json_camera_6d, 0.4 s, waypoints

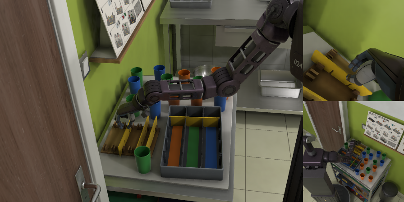R -100 96 1345, -5 80 60, -97 -17 15, 15, tips 12 26 104, 20 53 106, 6 53 105, -9 33 56, -18 33 50. Base. Camera 934, -7 -81 -58
{"arm": {"position": [-0.100, 0.096, 1.345], "rotation": [-0.223, 0.578, -0.785, -0.973, -0.175, 0.148], "gripper": 0.015, "thumb": [0.012, 0.026, 0.104], "index": [0.020, 0.053, 0.106], "middle": [0.006, 0.053, 0.105], "ring": [-0.009, 0.033, 0.056], "little": [-0.018, 0.033, 0.050]}, "base": [0.000, 0.000, 0.000]}

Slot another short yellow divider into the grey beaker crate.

{"arm": {"position": [-0.098, 0.112, 1.357], "rotation": [-0.223, 0.577, -0.786, -0.974, -0.173, 0.149], "gripper": 0.000, "thumb": [0.012, 0.033, 0.104], "index": [0.020, 0.043, 0.106], "middle": [0.006, 0.044, 0.105], "ring": [-0.008, 0.033, 0.055], "little": [-0.018, 0.033, 0.050]}, "base": [0.000, 0.000, 0.000]}
